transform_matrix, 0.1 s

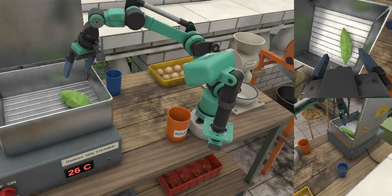R 425 203 276, 38 7 -92, -27 -95 -18, 76. Camera 56 761 671, 20 -77 -60, -95 -30 6
matrix: 0.885 -0.272 0.377 0.425 -0.318 -0.946 0.065 0.203 0.339 -0.177 -0.924 0.276; gripper: 0.076

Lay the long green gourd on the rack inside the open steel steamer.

done
